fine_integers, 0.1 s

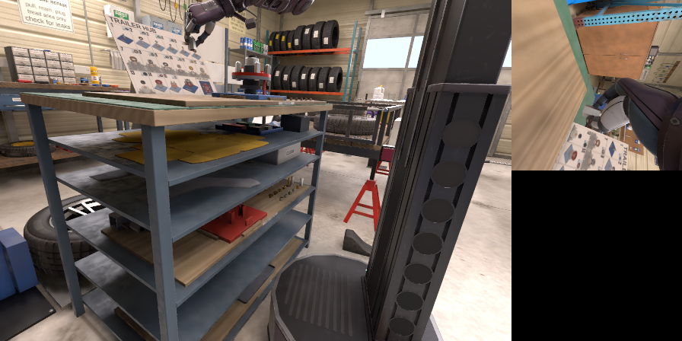R 535 60 1019, 64 -32 -70, 45 89 1, 5, tips 13 27 104, 13 53 105, 6 38 53, -9 36 47, -19 36 43. Base. Camera 126 707 891, 29 -91 -30, -95 -32 5
53450,6010,101855,5573,22909,-2163,548,1271,2731,10409,1265,5321,10508,567,3756,5290,-890,3605,4709,-1854,3555,4290,0,0,0

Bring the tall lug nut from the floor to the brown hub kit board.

54247,7835,97916,4568,22118,-1902,0,1472,4650,9717,1583,3397,9786,561,3765,5248,-856,3576,4724,-1821,3561,4299,-7,9,1
